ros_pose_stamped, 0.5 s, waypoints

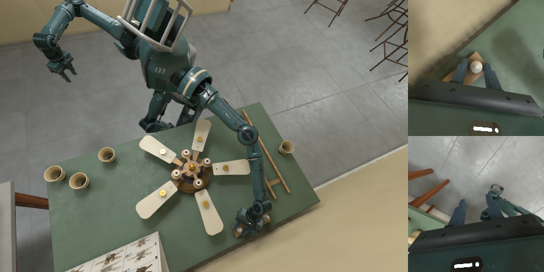R 372 -356 195, 0 0 -100, -91 -42 0, 44. L 354 785 37, 49 9 -87, 17 -99 0, 37. Base. Camera 519 558 1024, -39 -20 -90, -64 76 11
right_pose: {position: {x: 0.3722, y: -0.3560, z: 0.1952}, orientation: {x: 0.842, y: -0.540, z: -0.002, w: 0.000}}
right_gripper: {position: 0.0435}
left_pose: {position: {x: 0.3545, y: 0.7848, z: 0.0369}, orientation: {x: -0.962, y: -0.081, z: -0.258, w: 0.024}}
left_gripper: {position: 0.0371}
base: {forward: 0.0000, left: 0.0000, turn_left: 0.000}

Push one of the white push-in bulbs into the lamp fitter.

left_pose: {position: {x: 0.3544, y: 0.7849, z: 0.0369}, orientation: {x: -0.963, y: -0.081, z: -0.255, w: 0.024}}
left_gripper: {position: 0.0001}
base: {forward: 0.0001, left: 0.0000, turn_left: 0.000}
